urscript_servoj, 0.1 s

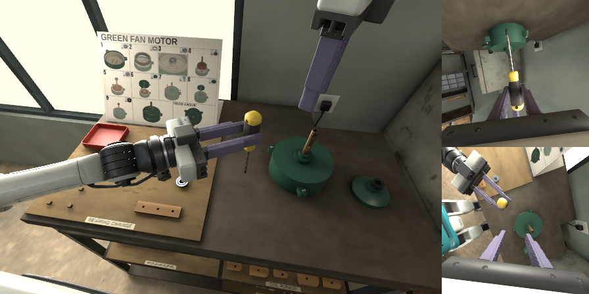R joints 126 17 -111 77 -54 91 -12, 485 -79 319, -1 -1 -100, 91 -41 0, 56. L joints 34 56 -59 124 -157 5 -146, 469 20 220, 54 -84 -6, 84 54 -1, 33. Torso joints 367. Base. Head 12 49. Camera 146 17 533, 64 14 -75, 21 -98 0
servoj([2.2052, 0.2899, -1.9292, 1.3475, -0.9497, 1.5834, -0.2027]) # right
rq_move(144) # right
servoj([0.6019, 0.9736, -1.0364, 2.1715, -2.7487, 0.0878, -2.5403]) # left
rq_move(190) # left
set_torso([0.367])
set_base([0.000, 0.000, 0.0000])
set_head([0.2103, 0.8513])

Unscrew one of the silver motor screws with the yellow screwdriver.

servoj([2.2195, 0.1393, -1.9454, 1.2693, -0.8865, 1.5469, 0.1686]) # right
servoj([0.6010, 0.9739, -1.0368, 2.1702, -2.7492, 0.0849, -2.5408]) # left
rq_move(210) # left
set_base([0.000, 0.000, -0.0001])
